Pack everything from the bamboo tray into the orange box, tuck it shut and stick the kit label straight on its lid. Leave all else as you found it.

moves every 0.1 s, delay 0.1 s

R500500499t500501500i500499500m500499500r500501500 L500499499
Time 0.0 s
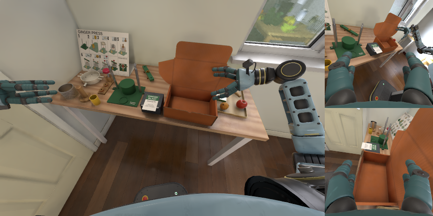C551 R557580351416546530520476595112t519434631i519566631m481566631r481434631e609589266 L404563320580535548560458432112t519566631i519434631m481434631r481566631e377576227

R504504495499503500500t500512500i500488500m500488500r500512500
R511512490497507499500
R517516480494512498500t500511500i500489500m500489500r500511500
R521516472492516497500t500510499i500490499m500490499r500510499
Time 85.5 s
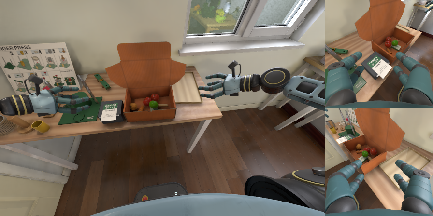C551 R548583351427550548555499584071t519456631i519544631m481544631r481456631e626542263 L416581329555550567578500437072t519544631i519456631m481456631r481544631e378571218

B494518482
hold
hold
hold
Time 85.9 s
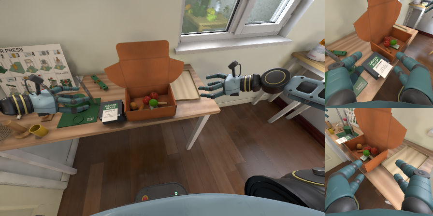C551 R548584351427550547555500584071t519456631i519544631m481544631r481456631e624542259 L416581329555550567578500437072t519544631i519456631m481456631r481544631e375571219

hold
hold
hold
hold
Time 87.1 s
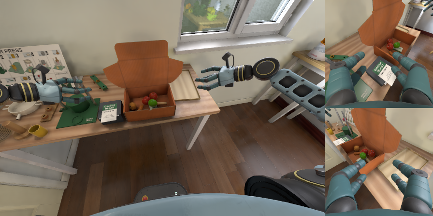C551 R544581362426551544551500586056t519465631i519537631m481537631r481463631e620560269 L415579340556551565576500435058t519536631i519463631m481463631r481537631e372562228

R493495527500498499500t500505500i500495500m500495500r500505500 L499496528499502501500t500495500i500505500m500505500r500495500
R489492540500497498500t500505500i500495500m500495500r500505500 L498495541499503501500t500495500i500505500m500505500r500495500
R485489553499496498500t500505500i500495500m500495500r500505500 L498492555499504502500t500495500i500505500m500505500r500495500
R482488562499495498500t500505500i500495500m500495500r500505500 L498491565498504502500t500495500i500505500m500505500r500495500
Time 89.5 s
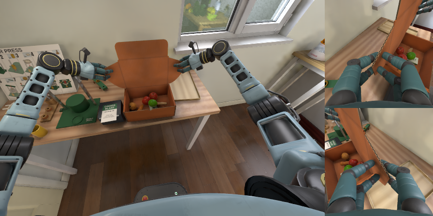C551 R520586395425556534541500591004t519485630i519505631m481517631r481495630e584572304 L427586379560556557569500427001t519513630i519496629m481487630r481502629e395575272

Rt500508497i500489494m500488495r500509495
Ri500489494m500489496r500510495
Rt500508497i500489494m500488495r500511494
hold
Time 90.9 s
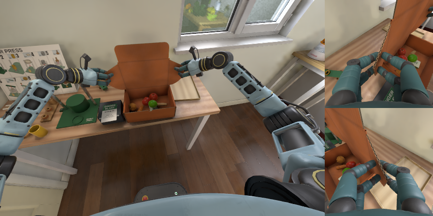C551 R519587386435553554561495579000t519488629i519504630m481513630r481498628e598576294 L431587369546553571583504444000t519511629i519495629m481488630r481503628e386578259

R486502481503521503500 L523503484504478498500i500513493r500490495
R485502483502521503500i500486493 L523503486504478498500t500495498i500513494m500511496r500489495
R484501486503522503500t500504498i500486493 L523502489504477498500t500497499r500487494
R484501487503522503500i500487493m500491496r500511494 L523502490504477498500m500508497r500487494
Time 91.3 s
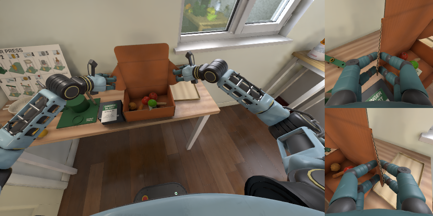C551 R517588381447550568577496563000t519490629i519505630m481511629r481496629e600578291 L437588365529550582593504464000t519508628i519493630m481490629r481505630e385581255

R484501488503522503500m500492497r500512494 L522502492504477498500i500515493r500487493
R485501489503522503500r500513493 L522503493504477498500r500486492
R485502489504522503500t500502499e471522506 L522504494505477498500t500499500m500506498e532525517
R485504489506522504500e470522505 L522506493506478499500i500517492r500485492
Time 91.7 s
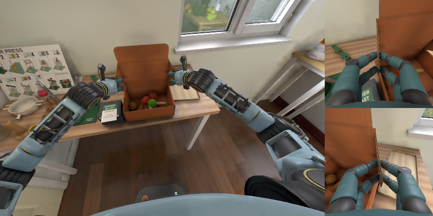C551 R513589377465546581591497541000t519492628i519507630m481510629r481496629e594585292 L443589362507546589600502491000t519507628i519491631m481491629r481506630e392589258

R485505488508521504500 L522507493508479499500
R486507486510517504500i500484493r500514493 L520510491511483499500t500498499i500517492m500509496r500486493
R488510484513512504500t500501500i500484492 L518513489513488500500
R493513483516505503500e493524479 L513516487515495502500
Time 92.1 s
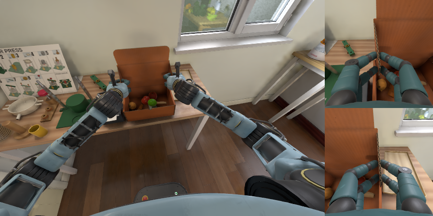C551 R509590374483537591598500519000t519492628i519508631m481510629r481495629e585592292 L449591360486536592599499515000t519506628i519490631m481492629r481507631e403597261

R498515483517500502500t500502499m500491496r500512494e502524471 L508519485516501505500r500485492e500516473
R501517483518495499500e509522465 L504521485516506507500e496515465
R503517484518493498500r500513493e511519463 L502522485516508508500m500507496e496515461
R504518486518491496500t500501500e513516462 L499522486515510509500e495512460
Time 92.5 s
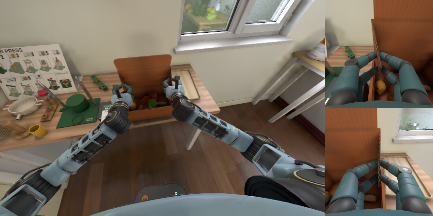C551 R509595369482517597598500518000t519493627i519509631m481509628r481494630e585600283 L451596356485517597599500515000t519506628i519489631m481493629r481507631e404603254

R506518488517490495500e512514463 L498522488514511510500e496510462
R506517490515490494500m500493497r500515492e508512466 L497521489512510510500e499509465
R505515492513492494500e504511471 L496519491509508509500e502508471
R503510495m500494497e500507481 L498514494505505507500m500506497e503505481
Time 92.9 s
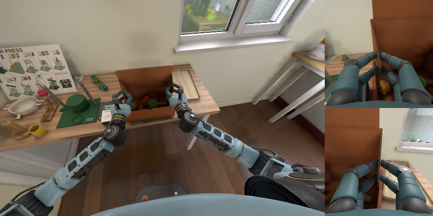C551 R511600365472500596596492528000t519493628i519509631m481508628r481493630e589605271 L450601352495499600600507505000t519506628i519489631m481493628r481508631e403606240

R501506497504497497500r500515492e499504491
R500502499
Rm500496498 L501504500r500483491
Rr500516492
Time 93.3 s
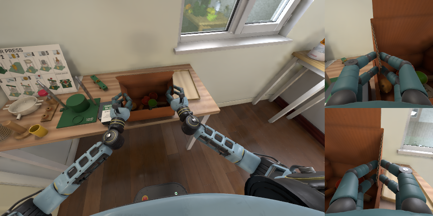C551 R511602364469495595595489531000t519493628i519509631m481507628r481492631e589607266 L449603351498495600599511502000t519506628i519489631m481493628r481508631e404608236

hold
Li500510496m500503499r500491496
Rr500517491 L501503499t500499500i500499500m500501500r500501500e503502498
L502503497t500502500i500498500m500498500r500502500e506504495
L502503495t500505501i500496500m500496500r500504500e507505492
L501501492497501500500t500510501i500492499m500490500r500511499e504503489
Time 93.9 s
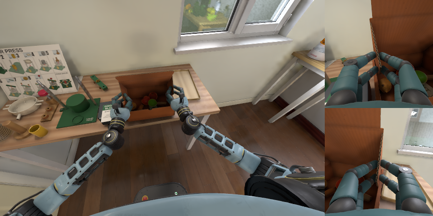C551 R511602364468495595595489531000t519493628i519509631m481507628r481492631e589607266 L449604351499495600599512502003t519506628i519487632m481492629r481510632e405608235

L500498488494503498500t500510502i500493499m500488501e499500487
L500495483489505495500t500508502i500494499m500487502r500508500e491496486
L500493478485507493500t500505501i500498499m500492501e482489487
L498489477482509494500t500503501i500501500m500499501e468478496
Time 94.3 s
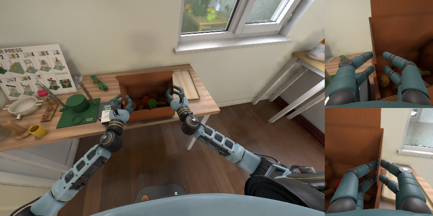C551 R511602364469495595595489531000t519493628i519509631m481507628r481492631e589607266 L450604347502502600600509498021t519516630i519479631m481481630r481519631e405609230

L494483480480511496500
Rm500497499 L488478486479512499500t500501501
L483473492479513502500m500502500
L479468497479513504500t500501500
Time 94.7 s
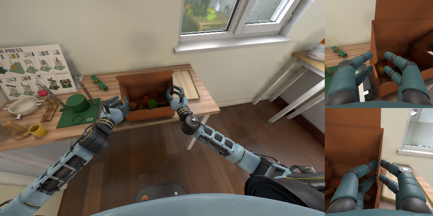C551 R511602365469495595595489531000t519493628i519509631m481507628r481492631e589607266 L449599341514523596599502486024t519519631i519480631m481479631r481520631e392599231

L477463499479512505500
L479455502479510505500
L485445505478507505500
L494437509479503505500
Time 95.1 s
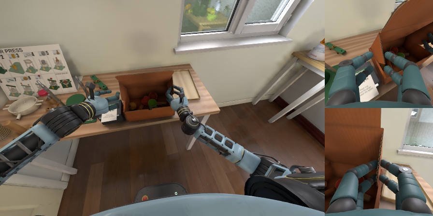C551 R511602365469495595595489531000t519493628i519509631m481507628r481492631e589607266 L442589340525546585596501472024t519520631i519480631m481480631r481520631e378578238

L503432510480500505500e519480570
L514434513481497505500e529474579
L526439516482495505500e540463582
L540455520485493505500e547462575
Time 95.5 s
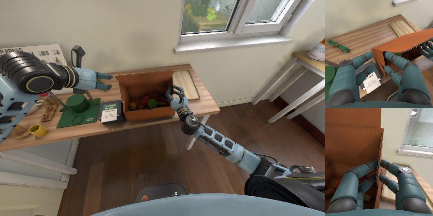C551 R511602364469495595595489531000t519493628i519509631m481507628r481492631e589607266 L441568344523567571595499470024t519520631i519480631m481480631r481520631e382570259

L553475522490492504500
L561493522494491503500
L565504523496491501500
Rm500498499r500518490 L563510519497491501500
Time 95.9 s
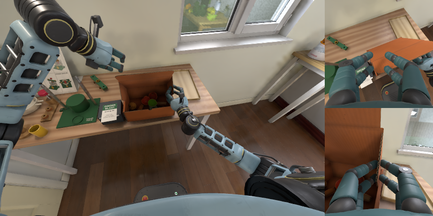C551 R511602364469495595595489531000t519493628i519509631m481507628r481492631e589607265 L456557351514578561598500478024t519520631i519480631m481480631r481520631e399559282

L557515512499492500500
L543518499503494500500
L526520486508497499500e504512500
L512522478511499498500
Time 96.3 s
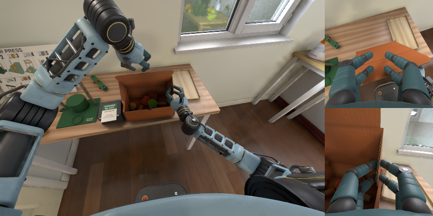C551 R511602364469495595595489531000t519493628i519509631m481507628r481492631e588607265 L476561356507580560599501488024t519520631i519480631m481480631r481520631e415557291

L504525475514500497500
L502529477515500497500e482533484
Ri500483492 L501532481516500498500
L501534486518500498500r500504501
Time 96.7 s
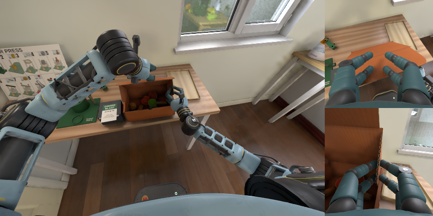C551 R511602364469495595595489531000t519493628i519508631m481507628r481491631e589607265 L479569349508569572599500489024t519520631i519480631m481480631r481517630e410565288

Ri500484493r500519489 L500534491520500498500
L499531495520501497500r500505502e485536474
Rm500499500 L499525497518501497500r500503501e491537475
Ri500485493 L499518498513501498500r500500501e496531479
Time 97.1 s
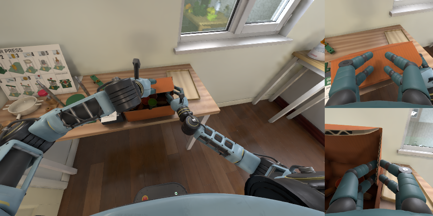C551 R511602364469495595595489531000t519492628i519508631m481507628r481491631e589607265 L479580346510549586599500489024t519520631i519480631m481480631r481521631e404579279

Rr500520489 L500510499508500499500r500499500
Lm500500501
hold
hold
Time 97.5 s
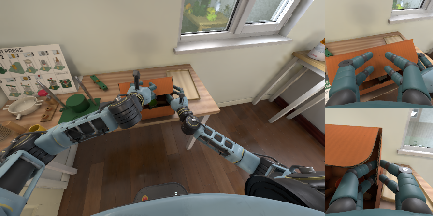C551 R511602364469495595595489531000t519492628i519508631m481507628r481491631e589607265 L480583346510541591599500489024t519520631i519480631m481480631r481521632e404583276

hold
R500499498t500501500i500492497r500510495
R500499497t500499500i500499500m500500499r500499500e498503496
R500499495t500498500i500502500m500502500r500498500e497504493
R501499492t500496500i500504500m500505500r500496500e497504490 Lm500499500
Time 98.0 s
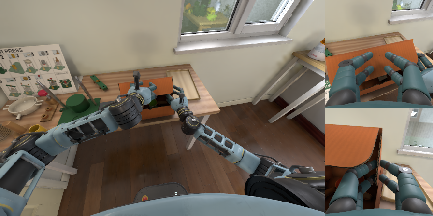C551 R511602364469495595595489531000t519492628i519508631m481507628r481490631e589607265 L480583346510541591599500489024t519520631i519480631m481480631r481521632e404583276

R502499487497497500500t500492501i500511499m500509501r500490499e504501487
R505500483494494502500t500492502i500512499m500509502e513497485
R509500479490489504500t500493502i500508500m500508502r500493500e526488486
R513499476487486504500r500497500e538476490
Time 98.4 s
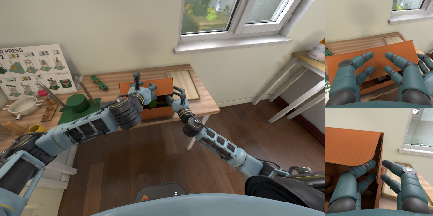C551 R512602361466498594594490534016t519485629i519517631m481514629r481483631e590608261 L480583346510541591599500489024t519520631i519480631m481481631r481521632e404583276

R521495480485484501500t500497501m500504501e551459499 Lm500497501
R527492486485483497500e557442508
R533489493485483494500e558427514
R533487498486483492500e551414519 Lm500497501
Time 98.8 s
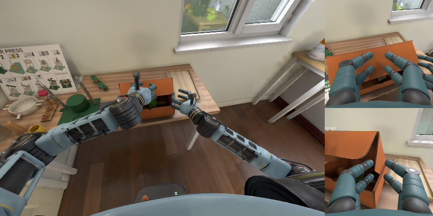C551 R518601354450512586586498550024t519481631i519521631m481519630r481480631e605597259 L480583346510541591599500489024t519520631i519480631m481481631r481521632e404583276

R528486504485485491500e538412523
R524485511485487491500e522423524
R517482524483492493500e507447527 Lm500497501
R507480535482496495500e493479532
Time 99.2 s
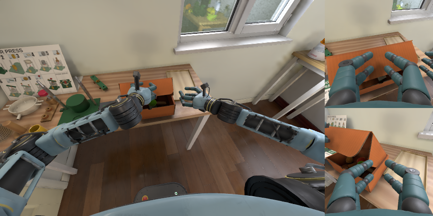C551 R526598354437531571575500566024t519480631i519521631m481520631r481480631e619569267 L480583346510541591599500489024t519520631i519480631m481480631r481521632e404583276

R493478543480497496500e479505543
R481476547478496496500e466516555
R475476550477495496500e454515563
R472476551477496496500e444506566
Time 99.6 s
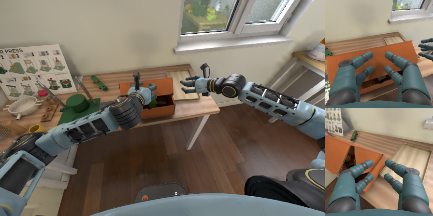C551 R526591370437552557572513568024t519480631i519521631m481520631r481480631e610567285 L480583346510541591599500489024t519520631i519480631m481480631r481521632e404583276

R466480549477497496500
R458488543478498495500
R448499533480498495500
R441511520484499496500 Lm500497501
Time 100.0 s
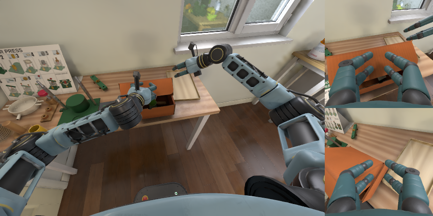C551 R516586385437567540570526566024t519480631i519521631m481520631r481480631e593567301 L480583346510541591599500489024t519520631i519480631m481480631r481521632e404583276

R437520510487499497500
R436525504489500497500
R437527501490500498500
R439527500491501498500
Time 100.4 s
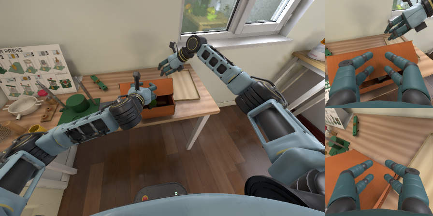C551 R494592390440576524569535563024t519480631i519521631m481520631r481480631e564563312 L480583345510541591599500489024t519520631i519480631m481480631r481521632e404583276

R450526496493501498500
R466524491495501498500
R482518488499499499500 L499503500501500500500
R493512489502497499500 L500506499504500500500e498510492
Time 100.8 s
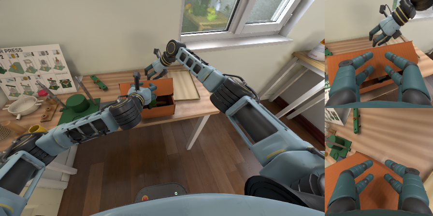C551 R479600389441579518570539560024t519480631i519521631m481520631r481480631e551562313 L480583345510541591599500489024t519520631i519480631m481480631r481521632e405583276

R499506492503496499500 L500511498507500499500m500497501e498518485
R500504494503496499500 L499515498510500499500e499525479
R500503495503496499500 L498517498512500498500e499528474
R500503495 L498518500513500499500e500529472
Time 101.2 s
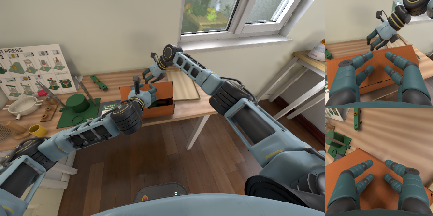C551 R477603386441579518568536564024t519480631i519521631m481520631r481480631e552565312 L480586345511533594599500489024t519520631i519480631m481480631r481521632e404590270

R500502496502497499500 L498518501514500499500e502528471
R501502496r500499501 L499518502514500499500m500496502e503526471
R501501494502497499500r500498501 L499517502513500498500e504523472
R502499490502496500500e512501500 L499517501512500499500m500495502e504520474
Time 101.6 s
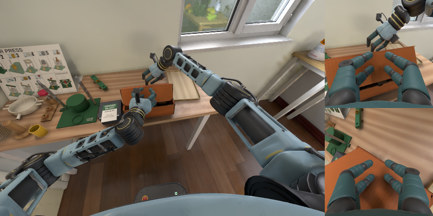C551 R477603386441579518567534566024t519480631i519521631m481520631r481482630e552565313 L479591345511520597599500489024t519520631i519480631m481481631r481521632e405597263

R502497486503495499500r500497501 L499517499510500499500e504517476
R502496482503495499500r500496501 L500517497509500500500e504514478
R502497484503495499500 L500514497507501500500e503511483
R501499489r500495501 Lm500494501e502506490
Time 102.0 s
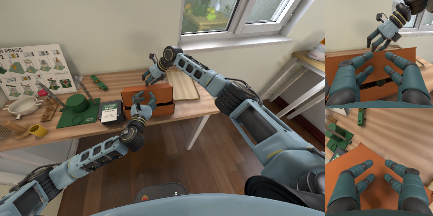C551 R477602382441579518564531570024t519480631i519521631m481520631r481482631e557565313 L479596344511508599599500489024t519520631i519480631m481481631r481521632e407603255

hold
L499502502501500500500m500495501
Rr500494501
Rr500494502
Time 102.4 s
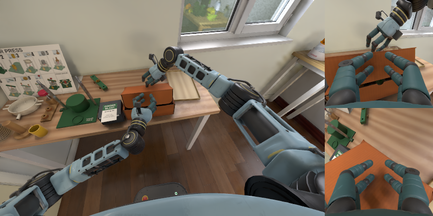C551 R477601380441579518562530573024t519480631i519521631m481520631r481482630e560566312 L479598344512505599599500488024t519520631i519480631m481480631r481521632e407605252

hold
Rr500493502 L498500504
L498500506e503502498
R500501498 L498500508e505504497
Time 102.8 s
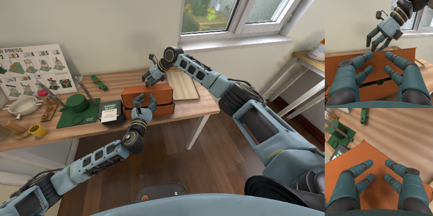C551 R477601380441579518562530573024t519480631i519521631m481520631r481481631e560566312 L479598344511505599599500489024t519520631i519480631m481480631r481521632e407605252

L498500508e506505496
Rr500492502 L498500506
hold
hold
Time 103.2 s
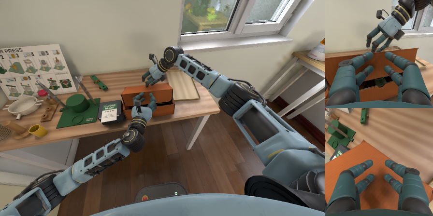C551 R477601380441579518562530573024t519480631i519521631m481520631r481481631e560566312 L479598346511505599599500489024t519520631i519480631m481480631r481521632e409607251

hold
R496501497502498499500t500504500i500495500m500496500r500503500 L495506501503501500500t500503500i500497500m500491501r500503499e500504490
R493502496505495498500r500504500 L491513500505501500500e501508481
R493503495506493498500t500504500r500504500 L491518499505501500500i500497500m500490502e503509478
R495505495506493498500t500504500i500495500m500496500r500504500 L494517497m500491502e505508481
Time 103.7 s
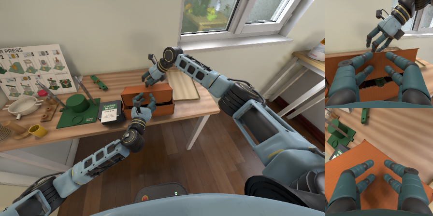C551 R476601379441579518560528575019t519483631i519518631m481518631r481484631e559566312 L478599346512503599599500488028t519522631i519478631m481478631r481522631e409608248

R497506494505493498500t500504500i500495500m500496501r500503501 L498514496e506507484
R499507494505493498500t500504500r500502501 L500512495m500494501e507507486
R499508495505492498500t500504500i500496500m500496500 L500508494e506506488
R499509495506492498500t500502499i500496498m500496498r500502499 L500504492m500497500e506506487
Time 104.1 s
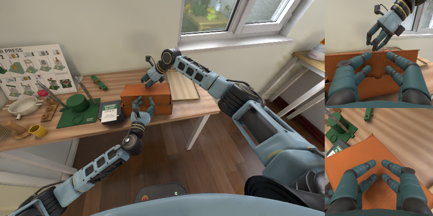C551 R475603378442579518554521581009t519487631i519513631m481514631r481489630e559567312 L477605345512500599599500488031t519523631i519477631m481473632r481523631e411610242

R499509495507491498500t500506498i500491497m500491496r500509497 L497501483500500501500m500502499e505506477
R499509495508490498500t500509496i500486494m500486494r500515494 L493500474500500503500m500505499e503506466
R499510495508489498500t500509496i500486494m500486494r500515493 L487501470499499510500m500506499e494501467
R499510495509489497500t500504498i500493497m500493497r500508496 L483503472498498516500e486495476
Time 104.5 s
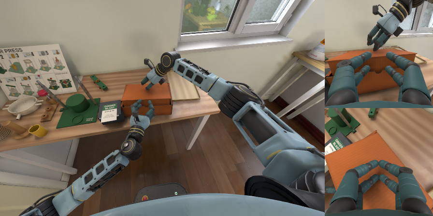C551 R474606376441579518545513589000t519493629i519505629m481506629r481494629e560568312 L476606338513501599599502487031t519523631i519477631m481473632r481523631e412612231

R499510496509488497500t500497502i500505502m500504502r500495502 L482505478497497520500e482491487
R499510496509488497500t500496502i500506502 L482507484497496522500
R498509496509488497500i500505502m500504502r500495502 L482507487497496523500
R498509496508489497500r500495502 L482507488497496523500
